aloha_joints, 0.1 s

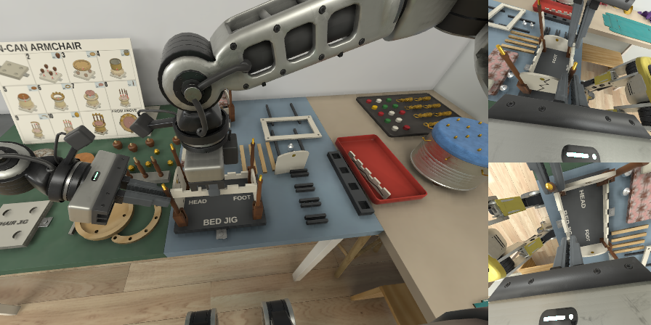R joints 111 10 -105 110 -73 73 5, 325 23 144, 0 1 -100, 100 -1 0, 4. L joints 88 75 -108 126 -41 38 -77, 323 117 129, -1 -87 -50, -100 1 0, 8. Torso joints 373. Base. Head -6 49. Camera 117 -10 444, 66 -7 -75, -11 -99 0
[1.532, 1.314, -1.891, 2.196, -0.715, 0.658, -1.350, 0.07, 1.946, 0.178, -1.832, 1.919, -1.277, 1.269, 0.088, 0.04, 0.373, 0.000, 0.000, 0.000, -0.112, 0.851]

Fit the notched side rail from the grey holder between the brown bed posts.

[1.537, 1.332, -1.885, 2.191, -0.705, 0.682, -1.357, 0.00, 1.896, 0.154, -1.888, 1.922, -1.344, 1.223, 0.115, 0.00, 0.373, 0.000, 0.000, 0.000, -0.112, 0.850]
